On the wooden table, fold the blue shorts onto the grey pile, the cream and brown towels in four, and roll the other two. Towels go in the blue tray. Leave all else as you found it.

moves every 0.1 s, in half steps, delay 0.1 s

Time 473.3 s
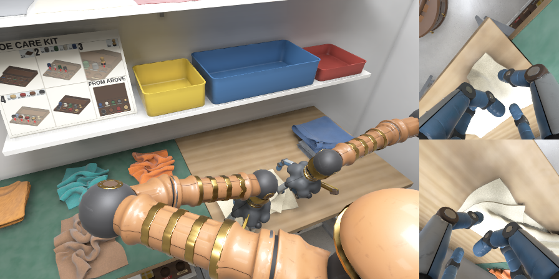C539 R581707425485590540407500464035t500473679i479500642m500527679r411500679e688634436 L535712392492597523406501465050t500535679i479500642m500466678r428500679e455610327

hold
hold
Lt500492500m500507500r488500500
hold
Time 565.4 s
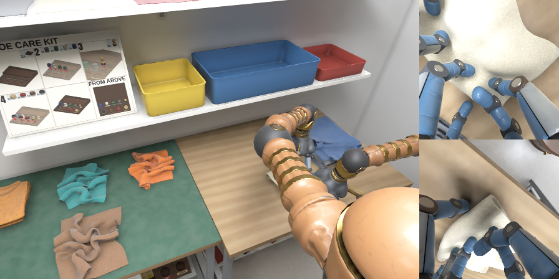C539 R613725428484596521404489475051t500441677i480500642m499512678r453500679e725636423 L600724467498598480409489460054t500512679i547500679m500438679r520500642e548625396

Rt500497501 L500506497
R499500499
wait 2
Lm500502500
Lm500510501
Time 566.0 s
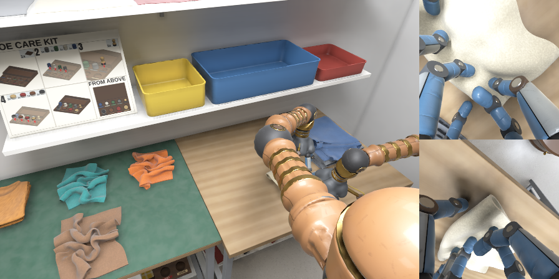C539 R613725428484596521404489475054t500438679i480500642m499512678r453500679e725636423 L600724467498598480409489460054t500512679i547500679m500438679r520500642e548625396

hold
Lm500510500
Lm500510499
hold
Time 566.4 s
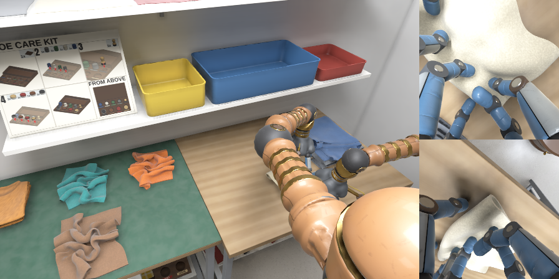C539 R613725428484596521404489475054t500438679i480500642m499512678r453500679e725636423 L600724467498598480409489460044t500512679i547500679m500449679r520500642e548625396

hold
L499504496
hold
hold
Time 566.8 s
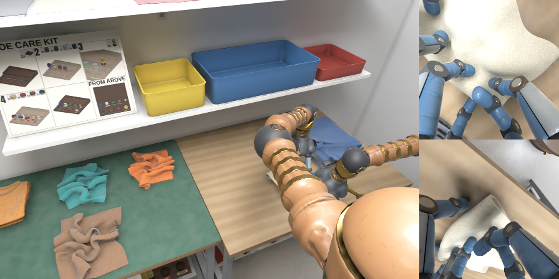C539 R613725428484596521404489475054t500438679i480500642m499512678r453500679e725636423 L600724467498598480409489460038t500512679i547500679m500454679r520500642e548625396

Rt500513500
Rt500516500
Rt500515500
Rt500507500
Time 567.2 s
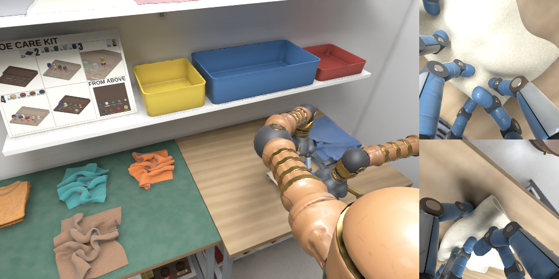C539 R613725428484596521404489475041t500451679i480500642m499512678r453500679e725636423 L600724467498598480409489460038t500512679i547500679m500455679r520500642e548625396

hold
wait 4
Lm500507501
hold
Lm500507501
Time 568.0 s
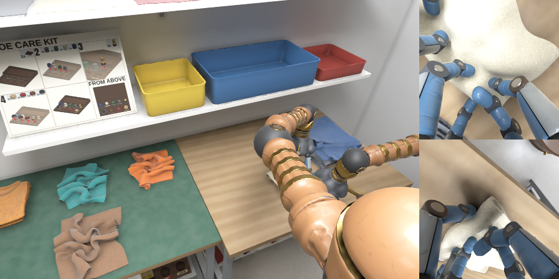C539 R613725428484596521404489475037t500455679i480500642m499512678r453500679e725635423 L600724467498598480409489460035t500512679i547500679m500457679r520500642e548625396

Lm500507501
Lm500508500
Lm500509499
Lm500509498
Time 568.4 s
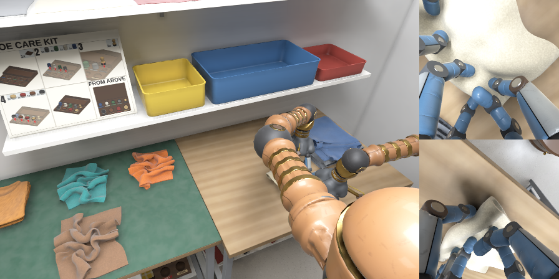C539 R613725428484596521404489475037t500455679i480500642m499512678r453500679e725635423 L600724467498598480409489460027t500512679i547500679m500465680r520500642e548625396

hold
Lm500504499
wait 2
Rt500511502
hold
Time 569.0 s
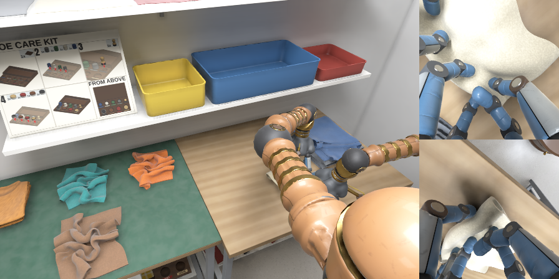C539 R613725428484596521404489475037t500455679i480500642m499512678r453500679e725635423 L600724467498598480409490460022t500512679i547500679m500471679r520500642e548625396

Rt500513500
Rt500510498
hold
hold
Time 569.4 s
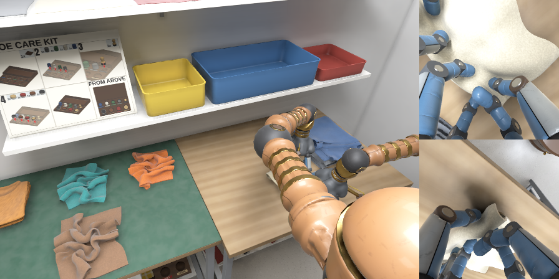C539 R613725428484596521404489475024t500468680i480500642m499512678r453500679e725635423 L600724467498598480409490460022t500512679i547500679m500471679r520500642e548625396

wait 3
Lt500483490m500507500
Lm500513495
Lm500514494
Lm500515493
